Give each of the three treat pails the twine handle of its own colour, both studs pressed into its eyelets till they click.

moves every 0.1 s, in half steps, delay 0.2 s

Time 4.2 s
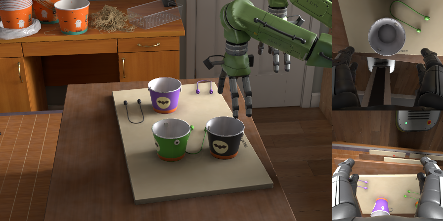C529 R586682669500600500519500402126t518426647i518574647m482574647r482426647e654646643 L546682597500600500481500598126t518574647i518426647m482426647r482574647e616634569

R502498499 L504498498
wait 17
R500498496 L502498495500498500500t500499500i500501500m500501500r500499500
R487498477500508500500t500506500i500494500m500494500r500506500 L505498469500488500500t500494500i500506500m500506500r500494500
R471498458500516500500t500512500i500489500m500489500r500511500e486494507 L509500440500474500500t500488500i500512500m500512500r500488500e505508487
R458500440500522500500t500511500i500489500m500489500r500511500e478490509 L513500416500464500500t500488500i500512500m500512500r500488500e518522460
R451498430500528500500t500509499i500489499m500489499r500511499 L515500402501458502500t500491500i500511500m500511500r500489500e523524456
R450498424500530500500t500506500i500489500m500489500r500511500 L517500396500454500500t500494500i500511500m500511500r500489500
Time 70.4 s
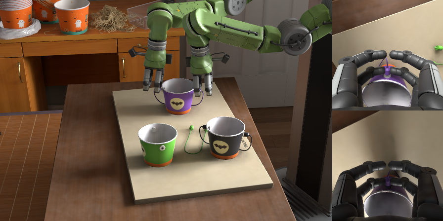C529 R487707664489599493513509599003t518490631i518509630m482511631r482489631e554647718 L529707659511599507488508401004t519510631i518490630m482489631r482511631e598659659

hold
Rm500477484 Lm500519489
R506502499 L500498500
R503500501r500523484 L503498501r500481489
R500498500 L504498500
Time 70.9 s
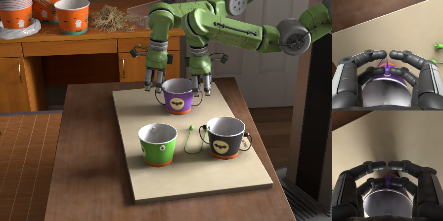C529 R488708664489599493513509599003t518490631i518509630m482511631r482489631e554647718 L528707659511599507488508401004t519510631i518490630m482489631r482511631e598659659

R500498500 L507498501m500519488r500481488
hold
R499496503 L504500500
hold
Rm500476484 Lm500520488r500480488
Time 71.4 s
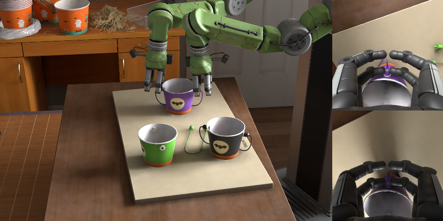C529 R488708664490599493513509599003t518490631i518509630m482511630r482489630e554647718 L529707659511599507487508401004t519510631i518490630m482489631r482511631e599659659

R500498500t500496500i500504500m500480485r500520485 Lt500503500i500496500m500516489r500484489
Rt500491500i500510500m500486487r500514487 L503502501t500509500i500491500m500510490r500490490
R502500499m500488487r500512488 L501502502i500491500m500508490r500492490
R504502500m500489489r500511489 L501502502m500507491r500493491
R504502500m500490491r500509492 L501502502m500506494r500495494
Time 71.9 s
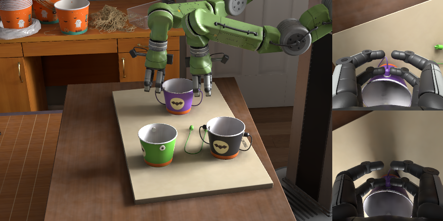C529 R487708664489599493513509599017t518483631i518516630m482511628r482489628e554647718 L529708659511599507487508401017t519517631i518484630m482488628r482512628e598659659

R504502500m500491493r500508494 Lm500504496r500496496
Rm500493495r500507495 L498500501m500503498r500497498
Rm500494497r500506497 Lm500502499r500498499
R504500500m500495498r500504498 L500498500m500501500r500499500
Rm500496499r500503499 L502496499m500499501r500500501
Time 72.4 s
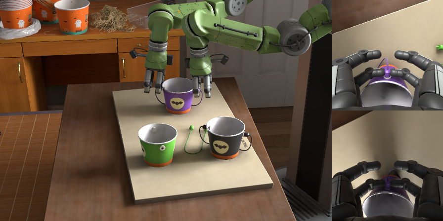C529 R487708664489599493512509599022t518481631i518519631m482512625r482488625e554647718 L529709660511599507488508401022t519519631i518481630m482488626r482512626e598659659

R502498499m500498500r500502500 Lm500498502r500501502
Rm500499501r500501501 L504498498m500497502r500502502
Rm500500501r500500502 Lm500497503r500503503
Rm500501502r500499502 Lm500496503r500504503
Rm500502502r500498502 Lr500504502
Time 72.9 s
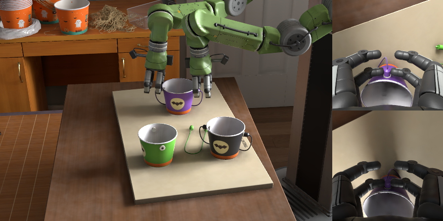C529 R487708664489599493512509599022t518481631i518519631m482513627r482487627e554647718 L529708659511599507487508401022t519519631i518481630m482485628r482515628e598659659

Rm500503502r500497502 Lm500497501
Rm500504502r500497502
R501500502m500504501r500496501
hold
R504498503m500502500
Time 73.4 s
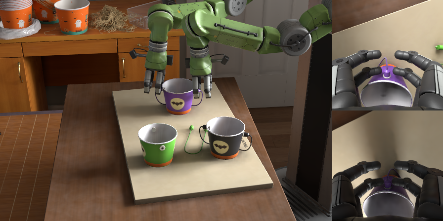C529 R487708664489599493512509599022t518481631i518519631m482516630r482484630e554647718 L529708659511599507487508401022t519519631i518481630m482481631r482518630e598659659

hold
R503498501
hold
R499482503 L504482498
R495454504 L507454497
R493444495502486499500 L512448483500516500500
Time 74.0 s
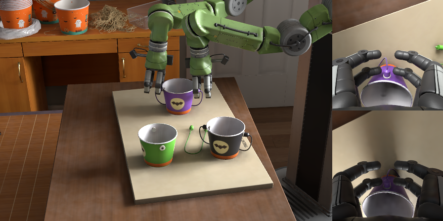C529 R488708665489599493512509599022t518481631i518519631m482519630r482481630e554647718 L529708659511599507487508401022t519519631i518481630m482481631r482518630e598659659

R494456478504464498500 L513464463498538501500
R496478464504450498500 L512492447498554501500
R496502460504444498500 L510516442497562504500
R494510461504442500500 L513528440497564504500
R494508465504444500500 L519530442497564504500
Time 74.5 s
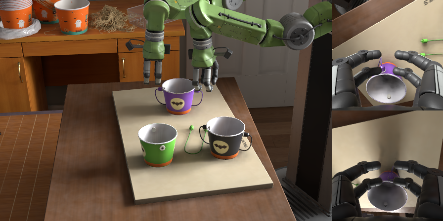C529 R486699661492599492490507599022t518481631i518519631m482519630r482481630e550641715 L531700652511599503464507407022t519519631i518481630m482481631r482518630e600653657

R498504468503444501500 L521528443498564505500
R501504470503442501500 L519524442496564506500
R508506470503442501500 L510520446498564505500
R514508464503442501500 L497516453500564504500
R522512463501444502500 L485512456500564504500
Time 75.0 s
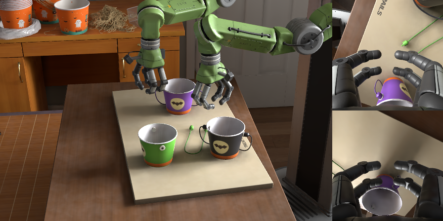C529 R485701651497600494440503580022t518481631i518519631m482519630r482481630e544635707 L535708636507600496417503444022t519519631i518481630m482481631r482519630e606656654

R529514459501444502500 L476508460499564503500
R535518461501444502500e507508474 L473508467499560503500e480476485
R532520465501448502500e507510477 L474512473500556504500e480478487
R526528476501462502500e504504480 L481522480500542504500e486492489
R514536489499480503500e500502487 L491532491499522503500
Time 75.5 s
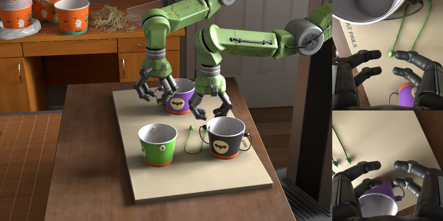C529 R491705640499600495408501538022t518481631i518519631m482519630r482481630e544633700 L531712624501600495400501500022t519519631i518481630m482481631r482519630e604654651

R507530497e499504494 L498528496498508501500
R503512501e498504496
R501500502500500500500e496502497 L501500502e497500499
Re496498497 L502498504501500502500e497494499
Le497494499
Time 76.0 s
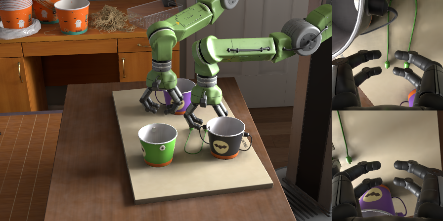C529 R494713636498600495402499520022t518481631i518519631m482519630r482481630e545634697 L528718620499600495402500521022t519519631i518481630m482481631r482519630e602655649

hold
hold
hold
hold
R502498504
hold
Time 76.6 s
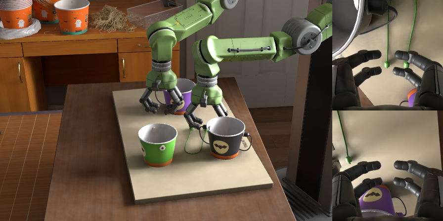C529 R494713636499600495402500520022t518481631i518519631m482519630r482481630e545634697 L528718621499600495402500521022t519519631i518481630m482481631r482519630e602654649

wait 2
L500510500500502500500
L502522499500504500500
L502524499
L500520500
L501518502
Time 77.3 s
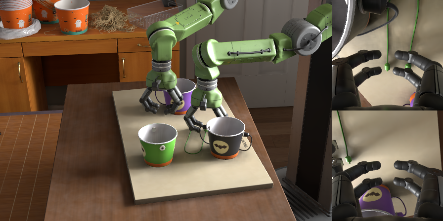C529 R494713636499600495402500520022t518481631i518519631m482519630r482481630e545634697 L528722620499600495403500523022t519519631i518481630m482481631r482519630e602655649

L503512501
L504508500r500501501
hold
R501498502 Lr500502502
L501506502t500497500i500503500m500503500r500499501
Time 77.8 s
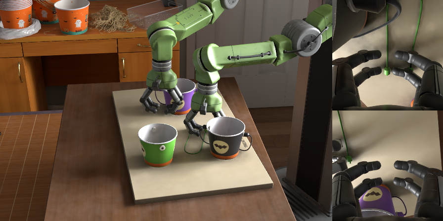C529 R494712637498600495402499520022t518481631i518519631m482519630r482481630e545634697 L528724620498600495403499523022t519519631i518481630m482481631r482517630e602656649

Lt500495500i500505500m500505500r500497501
Lt500495500r500497501
Lt500496500i500505500m500505500r500497501
Lt500497500i500504500m500504500
Lt500502500i500501500m500500501r500499500
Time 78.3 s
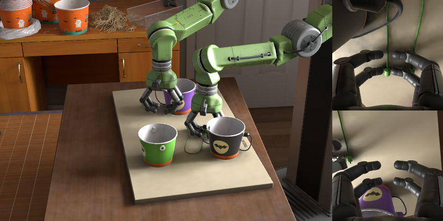C529 R494712637499600495402500520022t518481631i518519631m482519630r482481630e545634697 L528725620498600495403499523012t519514631i518486630m482486630r482514630e602656649

Lt500498498i500506497m500506497r500493497
Lt500493494i500513491m500514491r500486491
Lt500487491i500520486m500521486r500479486
Lt500490494i500514490m500519488r500481488
L501496502t500496498i500507496m500515491r500485491
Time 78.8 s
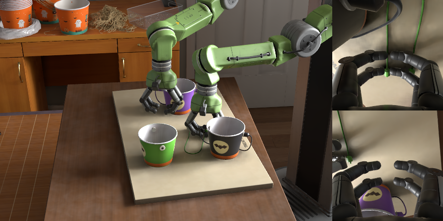C529 R494712637499600495402500520022t518481631i518519631m482519630r482481630e545634697 L528725620499600495403500523000t519508626i518496625m482488628r482511629e602656649

L501486502t500500501i500501499m500509495r500490495
L506476504t500504504i500492505m500500502r500500502
R507498501500502500500 L522470509t500504505m500500503r500501503
R513498498 L541472516t500501504i500495505m500498502r500501502
R522500491498504501500 L561480521t500498500i500503500m500504498r500495498
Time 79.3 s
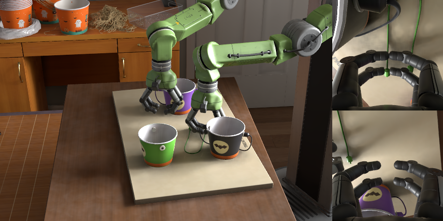C529 R494712636499600495402500520022t518481631i518519631m482519630r482481630e545634697 L529722621498600495403499523001t519510628i518493627m482487630r482512630e602655649

R534502483498506501500 L578490520t500493496i500511495m500511493r500489493
R550510471 L582494509t500491494i500515491m500515491r500485490
R564516462500502500500 L578492496499500498500t500501501i500497502m500503500r500498500
R565518460 L568492489t500503502m500503501
R558514463 L559494489i500494503m500504501r500498501
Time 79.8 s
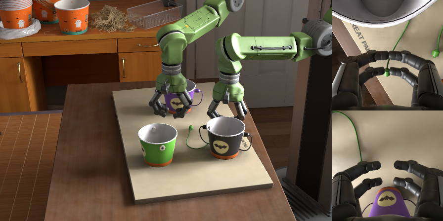C529 R505715630498600495403500524022t518481631i518519631m482519630r482481630e551637695 L549717624498600495403499523000t519507629i518495628m482488630r482511630e622657655

R548512470 L548494493i500497501
R537508480 L539494499i500499500m500505498r500496498
R521504492 L523496502m500506498r500495498
Lm500506497
R501498502 Lr500494497
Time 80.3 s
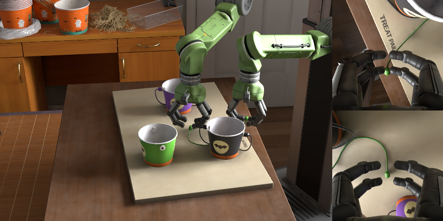C529 R516718623498600495403499524022t518481631i518519631m482519630r482481630e556638691 L560716622498600495403499523004t519510630i518490631m482488632r482513632e631657658

Lm500506496
Lm500507496r500493497
Lm500507496r500493496
Lm500507496r500492496
R501506502
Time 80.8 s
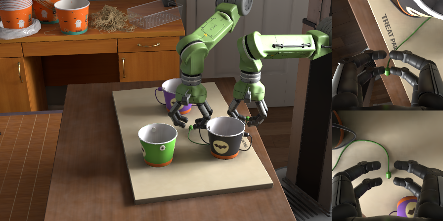C529 R516718623498600495403500524022t518481631i518519631m482519630r482481630e556638691 L560716622499600495403500523004t519510630i518490631m482488632r482512632e631657659

R498518501 Lm500508495r500491496
R497524504
R497522504 Lr500491495
R501520502 Lm500509495r500490495
R501514502
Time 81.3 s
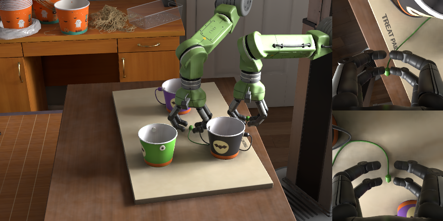C529 R516722623499600495403500524022t518481631i518519631m482519630r482481630e555638690 L560716622499600495403500523004t519510630i518490631m482488631r482512632e631657659

R502508504 Lr500490495
Lm500510494
Rm500501501 Lr500489494
R501500502t500505500i500496500m500497501r500503501
Ri500495500m500496501r500504501 Lm500510494r500488494
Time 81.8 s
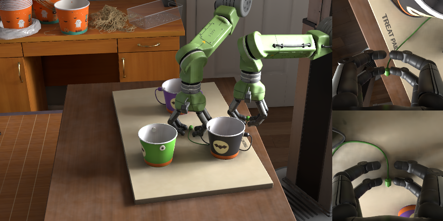C529 R516725623498600495403500524022t518481631i518519631m482518630r482482630e555639690 L560716622499600495403500523004t519510630i518490631m482489631r482512631e631657659

Rt500505500i500495500m500496501r500504501 Lm500511494
Rt500503500i500495500m500495500r500505500
Rt500503500i500496500m500496500 Lr500488493
Rt500501499i500495498m500495498r500505498 Lr500487493
Rt500506495i500488493m500488493r500512493 Lm500512493
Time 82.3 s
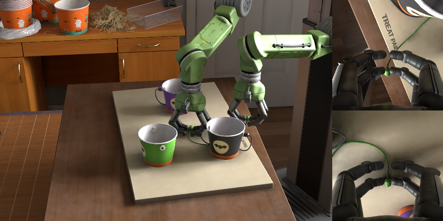C529 R516725623498600495403500524009t518487631i518513631m482513630r482487630e555638689 L560716622499600495403500523004t519510630i518490631m482489631r482512631e631657658

Rt500511492i500482487m500481487r500519487
R502496504t500509493i500486490m500482488r500518488 Lr500487493
R501488502t500495504i500507505m500500502r500500502
R501478502t500496505 Lm500513493r500486492
R502468504t500496504i500507505m500500502r500500503
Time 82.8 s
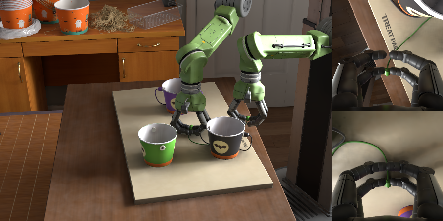C529 R516725623498600495403500524000t518493626i518504626m482511629r482489628e555639690 L560716622499600495403500523004t519510630i518490631m482488631r482512631e631657659

R502462504t500500501i500502502r500501500
R501462502t500503498i500495498m500494497r500505497 Lm500514492
R501470502t500506497i500490495m500490494r500510494 Lr500485492
R501484502t500507496i500488493m500487492r500513492
R501494502i500492495r500512493
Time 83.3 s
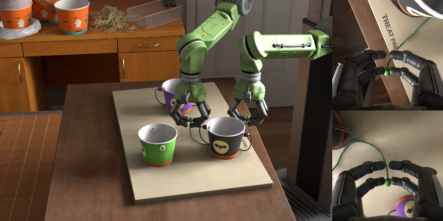C529 R516716623498600495403500524002t518490630i518508630m482512631r482487631e556638691 L560716622499600495403500523004t519510630i518490631m482489631r482511631e631657659

Rt500498502i500505503m500498500r500502500 Lm500515492r500485491
R502498504r500502501
Rt500497502i500505503m500497501r500503501
Rt500499500r500504499 Lm500515491r500484491
Ri500501500m500495499r500505498 Lm500516491
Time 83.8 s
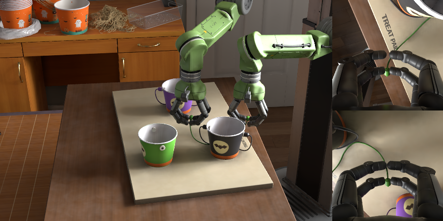C529 R516715623498600495403500524001t518491630i518508630m482512631r482487632e556637691 L560716622499600495403500523004t519510630i518490631m482488631r482511631e631657659

Rm500495498
Rm500494497r500506497
R499490503500504500500t500500501 L499492498
R491470504500516500500r500507496 L494468492500496500500r500483490
R486446507499530498500m500493496 L486444485499492498500m500517490
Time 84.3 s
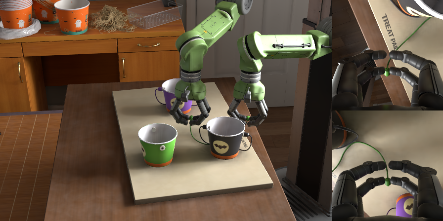C529 R516715623498600495403500524003t518490630i518510630m482512632r482488632e556637691 L560716622499600495403500523004t519510630i518490631m482488631r482511631e631657659

R480428510499540498500r500508496 L481426480499488498500
R477418511499546498500r500508496 L477416476499486498500
R477414511499548498500m500493495 L474410475499486498500
R477414511499548498500m500492495r500509495 L476412474499486498500m500518490
R480422510500544500500 L480420476498488496500
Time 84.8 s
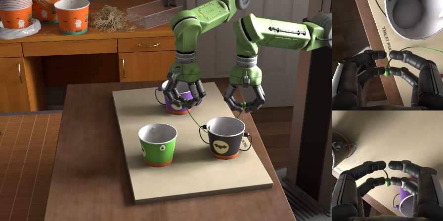C529 R511698624498600494416501555003t518490631i518510630m482512632r482488632e554633693 L556699616500600494401501514004t519510630i518490631m482488631r482511631e625652655

R483432511500540500500 L481430480498488496500e461466479
R486444509500532500500m500491495r500510494 L486442485499490498500m500518489r500482489e466478481
R493460508500522500500 L490458489500494500500
R498478505500512500500 L496478495
Rm500490495r500510495 Lm500519489
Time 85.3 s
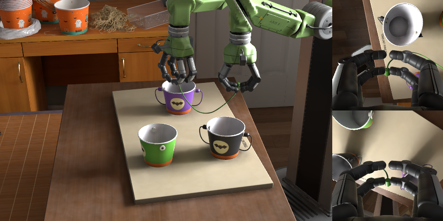C529 R506680626496600494441502581003t518490631i518510630m482512631r482488631e552626693 L551680610502600494400502503004t519510630i518490631m482489631r482511631e615642649

Rr500511495 L502498504
Rr500511494
hold
Rm500489494r500512494 Lm500519488r500481488
B501504498
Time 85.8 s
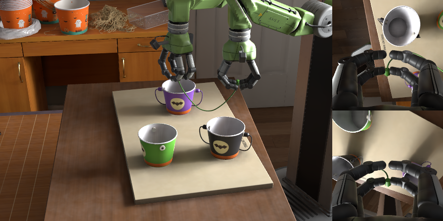C529 R506679626496600495444502582003t518490631i518510630m482512631r482488631e552625693 L550679610502600494400502502004t519510630i518490631m482489631r482511631e614640649

Rm500488494 B505513493
Rr500512493 B509525485
L501502493500500500500m500520488 B513536478
Rr500513493 B517545473
Rm500487493 B519551470
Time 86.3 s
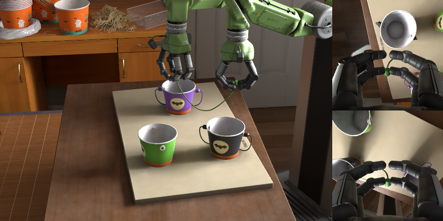C529 R503678623496600494447503585003t518490631i518510630m482512631r482489631e552625686 L547678605502600493400503507004t519510630i518490631m482489631r482511631e612640639

B520553468
Lm500520487r500480487 B520552468
Rm500486493r500514492 B519549470
B516542475
B512533480
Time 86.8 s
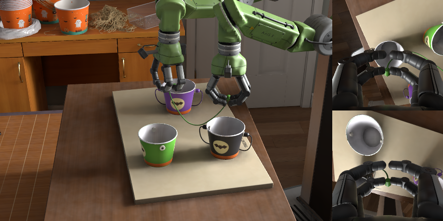C529 R498679608495600496456502590003t518490631i518510630m482512631r482489631e553625670 L540679585501600493401502517004t519510630i518490631m482489631r482511631e608640618

B508521487
Rm500485492r500515492 Lm500521487 B504510494
Lr500479487
hold
hold
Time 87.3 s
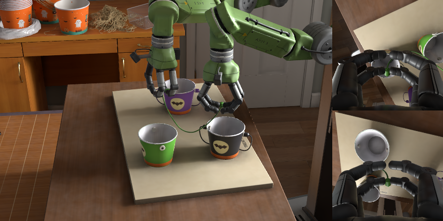C529 R494679602495600496461502592003t518490631i518510630m482511631r482489631e553625659 L535679577501600493403502522004t519510630i518490631m482489631r482511631e605640603

Rr500516491 Lm500521486r500479486
Rm500484491
hold
hold
hold
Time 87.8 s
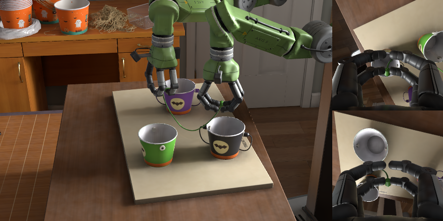C529 R494679602495600496461502592003t518490631i518510630m482511631r482489631e553625659 L535679577501600493403503522004t519510630i518490631m482489631r482511631e604640603

Rr500516490
Rr500517490 Lr500478486
R503502505500510500500m500483490 L499502498500498500500
R503508512498526501500 L492508493499492498500r500478485
R506514517498542501500 L487514491499486498500m500522485
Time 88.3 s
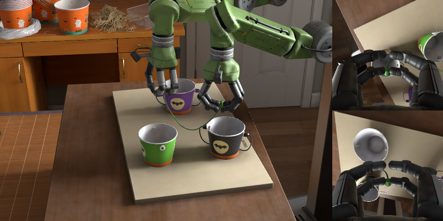C529 R494679603495600496463502593003t518490631i518510630m482511631r482489631e553625659 L534679577501600493402503522004t519510630i518490631m482489631r482511631e604640603

R507518523498554501500 L483516488497484499500
R508520525498562501500 L480518487497482499500
R510520526496564502500r500518489 L478522486497480499500
R511520523496564502500m500482489 L476522487497480499500
R511522523498564501500 L475522485499480498500
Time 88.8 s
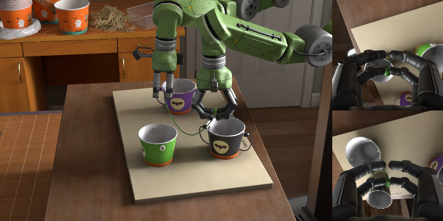C529 R495683607492600497507504600003t518490631i518510630m482511631r482489631e555632662 L530683574504600492400505508004t519510630i518490631m482489631r482511631e599642601

R513522523498564501500 L475522485499480498500
R515520522499562503500 L478522486497482499500r500477485
R519518520499562503500 L481518489497482499500
R523516520499564503500 L485512492498482501500
R526516521501564502500m500481488r500519488 L488512493498484501500m500523484r500477484
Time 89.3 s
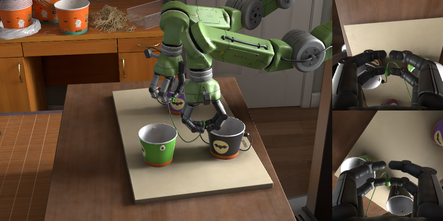C529 R498689613489599500561507579003t518490631i518510630m482511631r482489631e560640666 L523690569508599492401507490004t519510630i518490631m482489631r482511631e591644598

R522516518501564502500 L488512493499486498500
R503526510500556500500 L471522492499486498500
R473542495500542500500 L446538489500490500500
R448548485500526500500 L429548487500494500500
R437544479m500480488 L426544489
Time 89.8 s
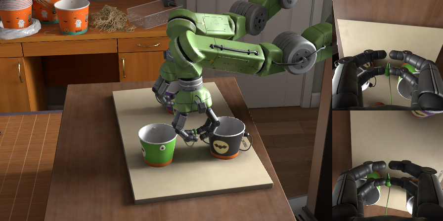C529 R501695617489599506594508534003t518490631i518510630m482511631r482489631e563645667 L517695567511599493404509475004t519510630i518490631m482489631r482511631e584645595

R441534480 L437534493
R452522483r500520487 L449522496
R471510490 L469510500
R489502496
Rm500480487 L501498502
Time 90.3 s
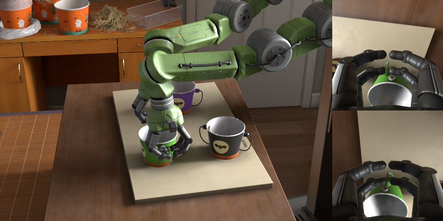C529 R486706611490599508596507526003t518490631i518510630m482511631r482489631e550638659 L499706563512599494404510474004t519510630i518490631m482489631r482511631e566639591

R501496502499500503500 L504498503499500503500
Lr500476483
Lm500524483
Rr500521486
R503498501 L499498503500502500500
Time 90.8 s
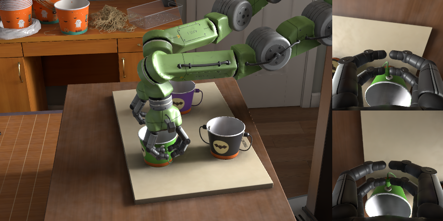C529 R486706611489599507596509526003t518490631i518510630m482511631r482489631e550638658 L499706563511599493404509474004t519510630i518490631m482489631r482511631e566639591

R504498498500502500500m500479487 L497500504500504500500
R503500496 L497500504
L499498503498502501500
R503498496m500479486 L500498504
R505498496 L499498507
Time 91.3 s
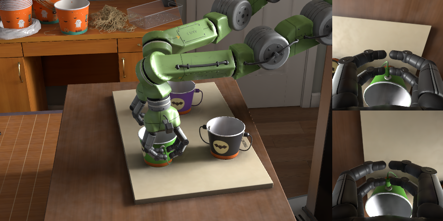C529 R485706610489599508596509525003t518490631i518510630m482511631r482489631e549637658 L498706564511599493403509476004t519510630i518490631m482489631r482511631e565639591

R505498497 L502498508
R504500500 L502498508
R503502501r500522485 L503502505
R503504501 L502504504
R502502499 L503504505
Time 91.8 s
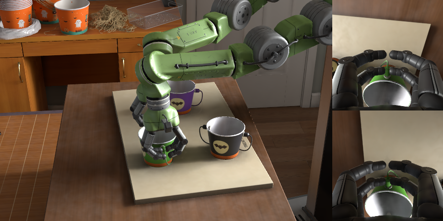C529 R486706608489599508596509525003t518490631i518510630m482511631r482489631e549637657 L497706565511599492403508476004t519510630i518490631m482489631r482511631e565639592

R504500498 L501500506
R504498498 L502498508m500525483
Rm500478485
hold
L503498505r500475482
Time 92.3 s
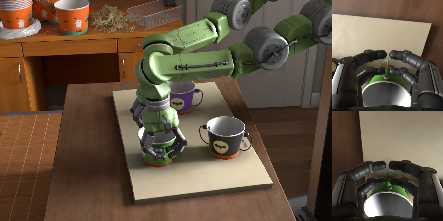C529 R486707608489599508596509525003t518490631i518510630m482511631r482489631e549636656 L497707565511599492403508476004t519510630i518490631m482489630r482511630e565639592

hold
R505498497 L502498508
R506498495r500523485 L502500513m500525482
R506498490 L501500515
R507498488 L500500518
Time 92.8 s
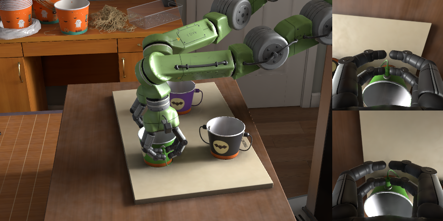C529 R486707608489599508596509525003t518490631i518510630m482511631r482489631e549636656 L497707565511599492403508476004t519510630i518490631m482489630r482511630e565639592

R507498488 L500500518
R508498489 L500502518
Rm500477485
Rr500523484
R505498497 L502500508
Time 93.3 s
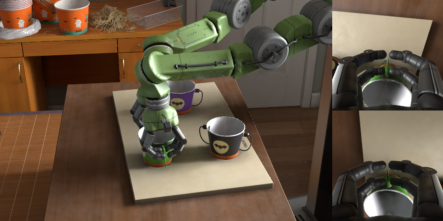C529 R486708606489599508596509525003t518490631i518510630m482511631r482489631e549635655 L497707567511599492403508475004t519510630i518490631m482489630r482511630e565639593

R505498502 L502498504
R504498505 L503498501
R503498505 L503498501
Rm500477484 L503498501
hold
